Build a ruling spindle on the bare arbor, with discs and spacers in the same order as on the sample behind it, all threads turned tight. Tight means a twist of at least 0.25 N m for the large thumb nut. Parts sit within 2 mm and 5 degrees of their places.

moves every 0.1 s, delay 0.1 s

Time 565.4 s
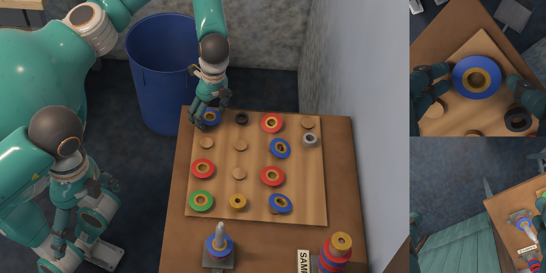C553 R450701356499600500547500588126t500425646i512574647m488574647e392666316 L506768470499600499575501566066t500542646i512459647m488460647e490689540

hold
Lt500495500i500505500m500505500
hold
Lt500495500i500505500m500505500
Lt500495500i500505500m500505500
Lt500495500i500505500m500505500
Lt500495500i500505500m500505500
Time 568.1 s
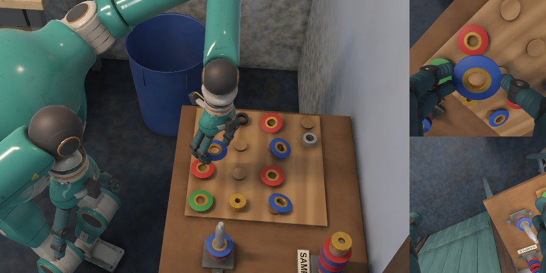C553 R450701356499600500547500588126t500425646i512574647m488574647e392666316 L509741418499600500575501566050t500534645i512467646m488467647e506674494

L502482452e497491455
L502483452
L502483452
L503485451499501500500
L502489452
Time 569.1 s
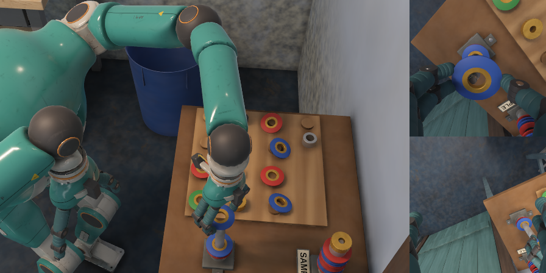C553 R450701356499600500547500588126t500425646i512574647m488574647e392666316 L511734374498600499576502565050t500534645i512467646m488467647e497677448

hold
L500500500
hold
hold
L501503500
L500508500500499500500
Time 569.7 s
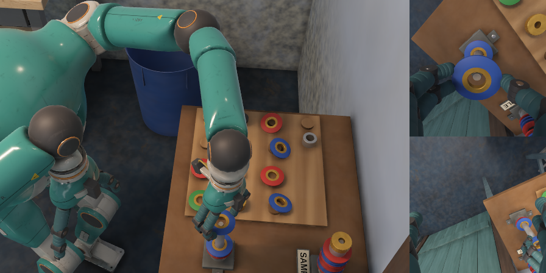C553 R450701356499600500547500588126t500425646i512574647m488574647e392666316 L511734374498600499576502565050t500534645i512467646m488467647e497678447

L500513500
L500517500
L500524500
L500529500
L500531500
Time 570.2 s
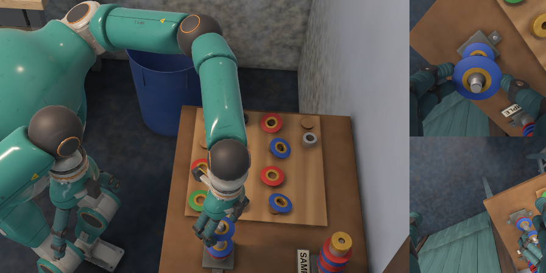C553 R450701356499600500547500588126t500425646i512574647m488574647e392666316 L511744374498600499575502566050t500534645i512467646m488467647e499682447

L500531500
L500526500
L500518499
L500510500
hold
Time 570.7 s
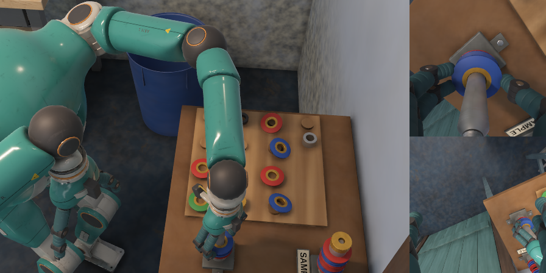C553 R450701356499600500547500588126t500425646i512574647m488574647e392666316 L511757374498600499575502566050t500534645i512467646m488467647e501688447

hold
hold
L500499500t500493499i500506499m500506499
L500498500t500501500i500501500m500501500
L500496500t500501500i500498500m500498500
L500493500t500502500i500497500m500497500
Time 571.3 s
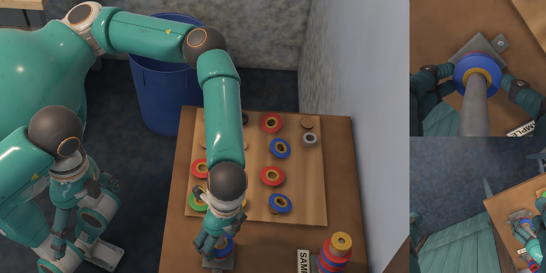C553 R450701356499600500547500588126t500425646i512574647m488574647e392666316 L511756374499600499575502566053t500536646i512465647m488466647e501688447

L500483502t500503500i500496500m500496500
L499474508t500506500i500494500m500494500
L495477523i500495500e504478524
L493486538m500496500
L492498547
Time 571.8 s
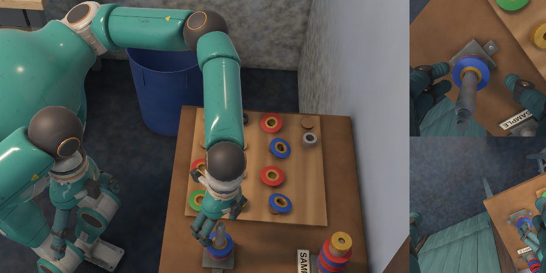C553 R450701356499600500547500588126t500425646i512574647m488574647e392666316 L509747383499600499575502566064t500541646i512459647m488460647e503679457

L491506550t500501500
L491510550
L491510549
L490511549
L490511549
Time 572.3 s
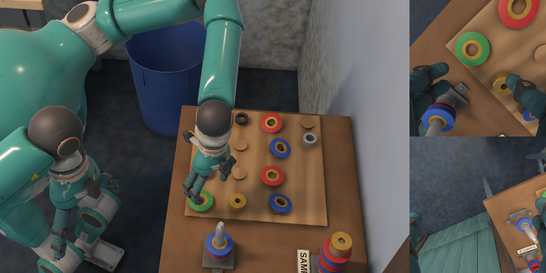C553 R450701356499600500547500588126t500425646i512574647m488574647e392666316 L504752410499600498575502566066t500542646i512459647m488459647e507676483

L491510547
L492509543
L494507533
L496505522
L498502510
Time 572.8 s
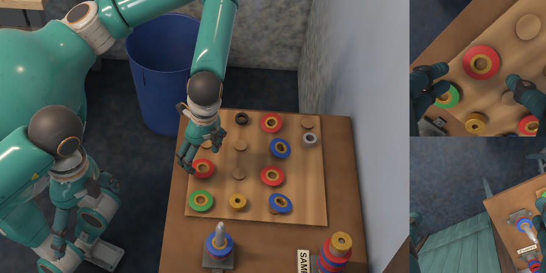C553 R450701356499600500547500588126t500425646i512574647m488574647e392666316 L500756430499600498575502566066t500542646i512459647m488459647e506678502

L500501503
L500500500
hold
L500502499
L503512497e502502493
L505524495
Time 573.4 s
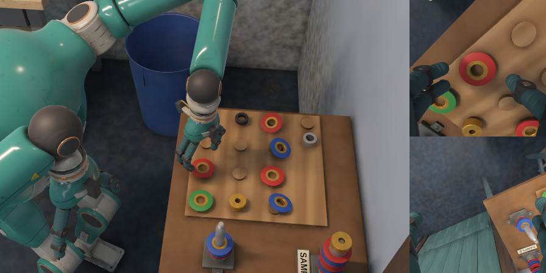C553 R450701356499600500547500588126t500425646i512574647m488574647e392666316 L501758430499600499575501566066t500542646i512459647m488459647e507678501

L503527496
L501523498
L500513500
hold
hold
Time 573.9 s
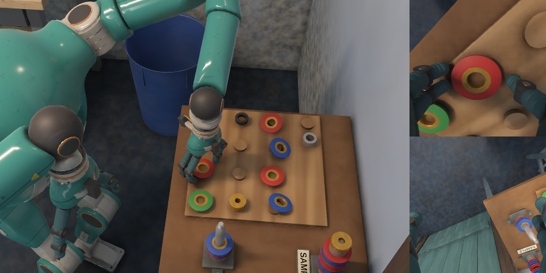C553 R450701356499600500547500588126t500425646i512574647m488574647e392666316 L502768429499600499575501566066t500542646i512459647m488459647e509682498

hold
Lt500495500i500505500m500505500
hold
Lt500495500i500505500m500505500
Lt500495500i500505500m500505500
Lt500495500i500505500m500505500
Lt500495500i500505500m500505500
Lt500499500i500501500m500501500
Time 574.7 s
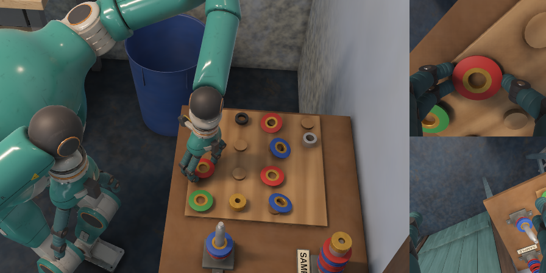C553 R450701356499600500547500588126t500425646i512574647m488574647e392666316 L502768429499600499575501566050t500534645i512466646m488467646e509682498

Lt500494498i500504499m500504499
Lt500488497i500508498m500508498
Lt500486497i500510498m500510498
Li500510498
Lt500486497i500511498m500510498
hold
Lm500511498
hold
L500494499
L501485496
L502475489501500500500
L504469479
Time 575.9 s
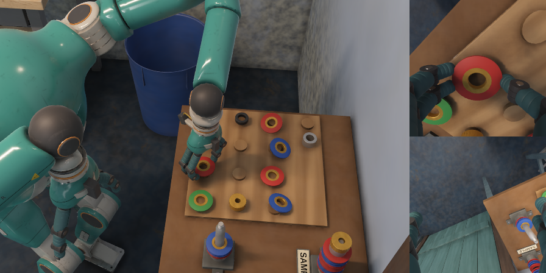C553 R450701356499600500547500588126t500425646i512574647m488574647e392666316 L502762427499600499575501566050t500534645i512467646m488467646e508680497

L505467469e497485475
L506469463e496485469
L506471461
L506472460
L507471459
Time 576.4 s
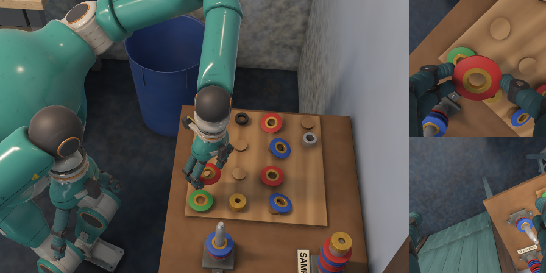C553 R450701356499600500547500588126t500425646i512574647m488574647e392666316 L505745408499600500575501566050t500534645i512467646m488467646e506674481

L507472460499501500500
L506474459
L507477458
L507484457
L507495458
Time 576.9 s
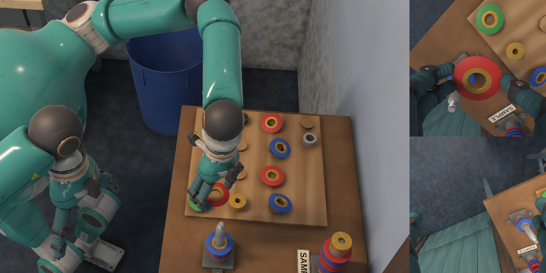C553 R450701356499600500547500588126t500425646i512574647m488574647e392666316 L509732385498600500576502565050t500534645i512467646m488467646e501673459

L506503466
L504506476
L503504487
L501502495
hold
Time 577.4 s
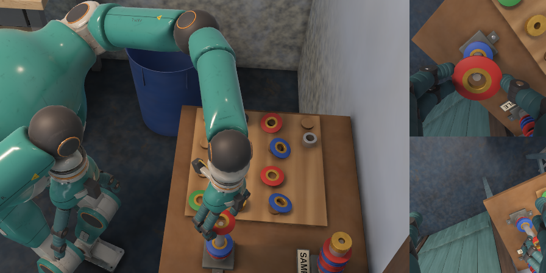C553 R450701356499600500547500588126t500425646i512574647m488574647e392666316 L511734374498600500576502565050t500534645i512467646m488467646e497677447

L500500500
hold
hold
L500504500
L500510500500499501500
L500519501
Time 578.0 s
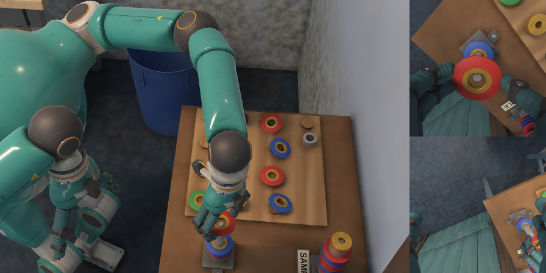C553 R450701356499600500547500588126t500425646i512574647m488574647e392666316 L511736374498600499576502565050t500534645i512467646m488467646e497678447

L500525500
L501531500
L500535500
L500532500
L500524500
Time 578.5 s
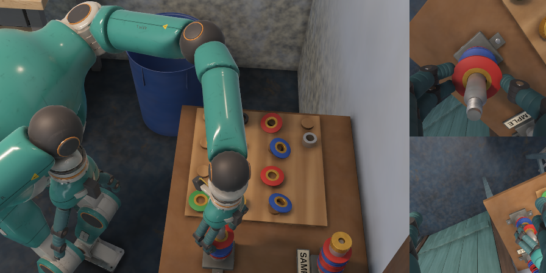C553 R450701356499600500547500588126t500425646i512574647m488574647e392666316 L511752374497600500575502566050t500534645i512467646m488467646e500686447

L500512500
L500504500
hold
L500500500
Lt500490498i500508499m500508499
L500499500t500497500i500503500m500503500
L500498500t500501500i500499500m500499500
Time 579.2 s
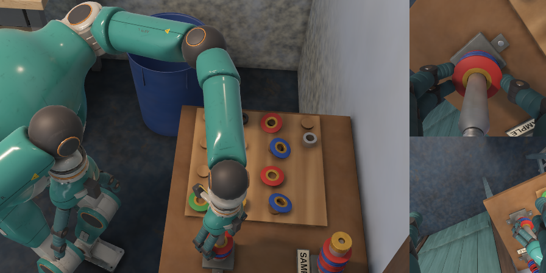C553 R450701356499600500547500588126t500425646i512574647m488574647e392666316 L511756374497600499575502566051t500534645i512466647m488467647e501687447

L500496500t500502500i500498500m500498500
L500493500t500503500i500497500m500497500
L500482500t500504500i500496500m500496500
L500471500i500497500m500496500
L500459501
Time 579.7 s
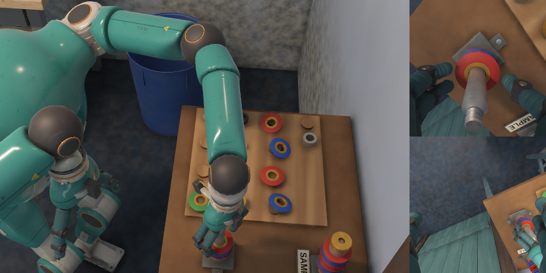C553 R450701356499600500547500588126t500425646i512574647m488574647e392666316 L511748374497600499575502566059t500539645i512462647m488463647e500684447

L501453504e492477504
L503458516t500501500e498477515
L505470529e505480529
L507488541
L508503548
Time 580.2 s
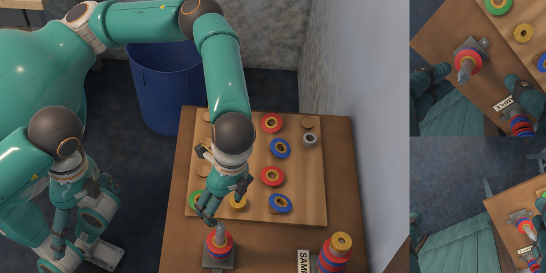C553 R450701356499600500547500588126t500425646i512574647m488574647e392666316 L512730385498600499575502566061t500540645i512462647m488461647e501673459

L508511550
L507514550
L507515549500500500500
L508515549
L508515549
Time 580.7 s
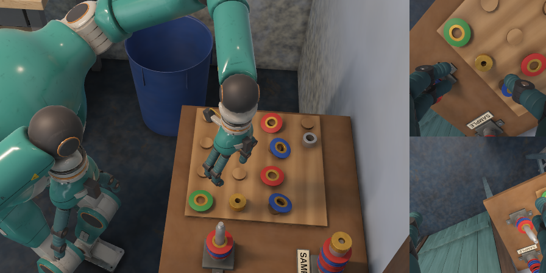C553 R450701356499600500547500588126t500425646i512574647m488574647e392666316 L517737412498600499575502566061t500540645i512462647m488461647e506674486

L508515549e498504546
L508515549
L508515549
L508515549
L508515549
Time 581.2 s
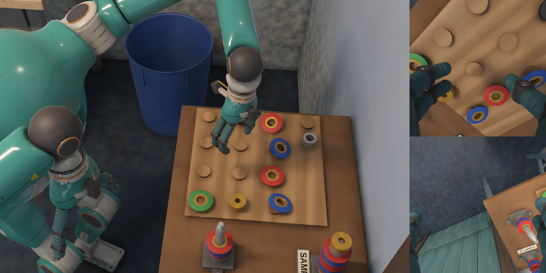C553 R450701356499600500547500588126t500425646i512574647m488574647e392666316 L521746439498600499575502566061t500540645i512462647m488461647e504678511

L508515549
L508515549500500499500
L507514547
L507513543
L506510533
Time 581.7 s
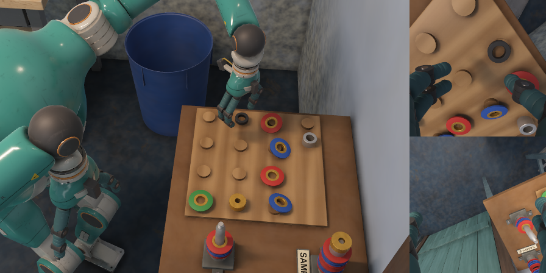C553 R450701356499600500547500588126t500425646i512574647m488574647e392666316 L525753465499600498575502566061t500540645i512462647m488461647e495685533

L504507522
L502503511
L500501503
hold
hold
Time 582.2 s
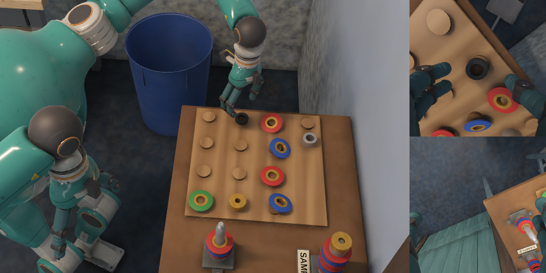C553 R450701356499600500547500588126t500425646i512574647m488574647e392666316 L526755471499600499575502566061t500540645i512462647m488461647e492687537

L502512497t500496500i500504500m500504500
L504524494501501500500t500495500i500505500m500505500e508499490
L503527495t500495500i500505500m500505500
L502522498t500495500i500505500m500505500
L500514500t500498500i500502500m500502500
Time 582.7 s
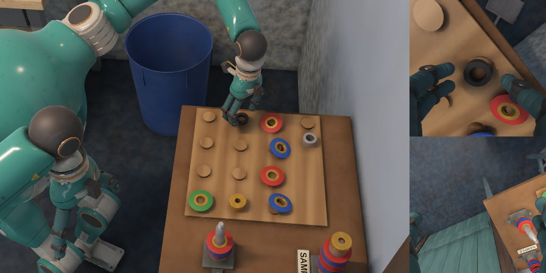C553 R450701356499600500547500588126t500425646i512574647m488574647e392666316 L527765469499600500576501565051t500535646i512467647m488466647e495687533

L500505500t500493499i500505499m500505499
Lt500497500i500502500m500502500
Lt500493499i500506499m500506499
Lt500497500i500503500m500503500
Lt500496500i500504500m500504500
Lt500496501i500504501m500504501
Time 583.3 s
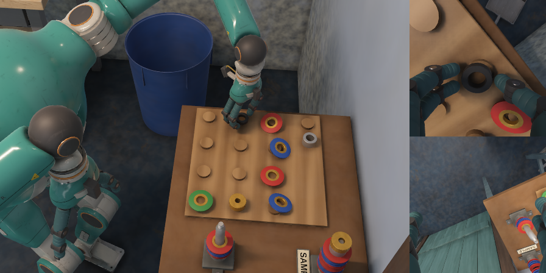C553 R450701356499600500547500588126t500425646i512574647m488574647e392666316 L527767469499600500576501565037t500527645i512473646m488473646e496688533

hold
Lt500496500i500504500m500504500
Lt500495500i500505500m500505500
Lt500499500i500501500m500506500
Lt500497499i500502499m500502499
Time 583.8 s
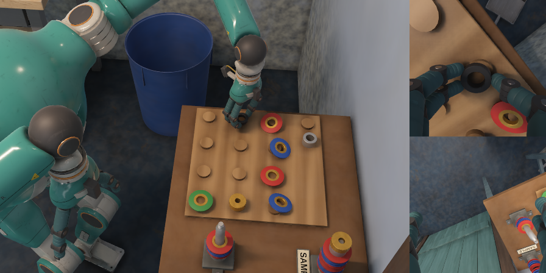C553 R450701356499600500547500588126t500425646i512574647m488574647e392666316 L527767469499600500576501565030t500524646i512476647m488477647e496688533

Lt500491497i500506498m500505498
Lt500486495i500510497m500508497
Lt500486495m500509497
Li500511497m500510497
hold
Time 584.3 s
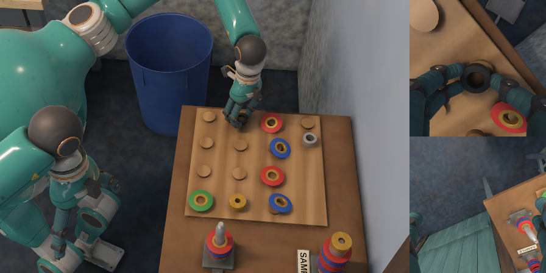C553 R450701356499600500547500588126t500425646i512574647m488574647e392666316 L527767469499600500576501565027t500522645i512477646m488477646e496688533

hold
L499489497
L499479491
L497474479
L495474466
L493477458499500501500
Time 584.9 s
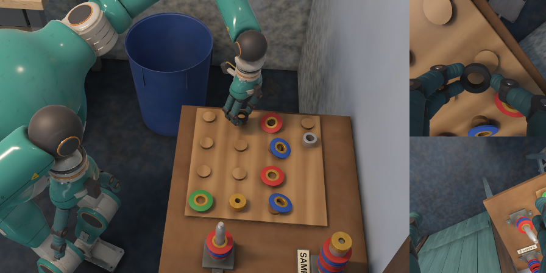C553 R450701356499600500547500588126t500425646i512574647m488574647e392666316 L526758463499600500576501565027t500522645i512477646m488477646e498685528

L492480454e515487465
L492482453e514486461
L491483453500499501500e512487460
L491484453499499501500
L492482453
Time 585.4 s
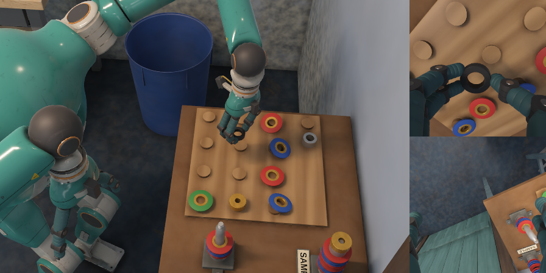C553 R450701356499600500547500588126t500425646i512574647m488574647e392666316 L522748438497600499576503566027t500522645i512477646m488477646e505678507

L493482453
L492483454499500501500
L492483453
L492483453e497491456
L492483453499500500500e494491455
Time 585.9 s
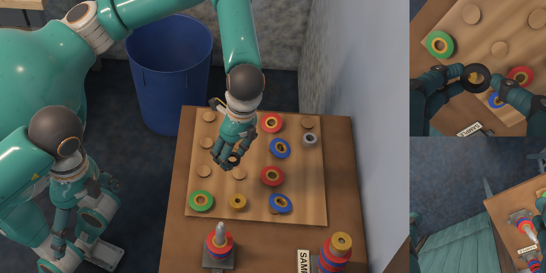C553 R450701356499600500547500588126t500425646i512574647m488574647e392666316 L517738412496600497575504565027t500522645i512477646m488477646e506674484

L492483453
L492485453499500500500
L492489453499500501500
L492494454
L493498458
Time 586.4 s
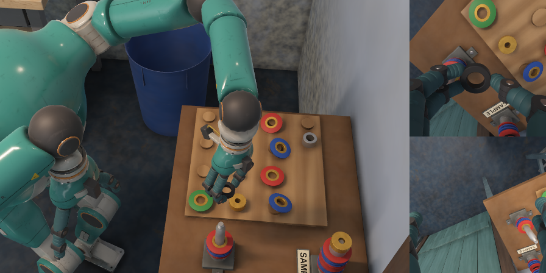C553 R450701356499600500547500588126t500425646i512574647m488574647e392666316 L513730386495600496575506565027t500522645i512477646m488477646e501674459

L495500468
L497501480
L499501491
hold
hold
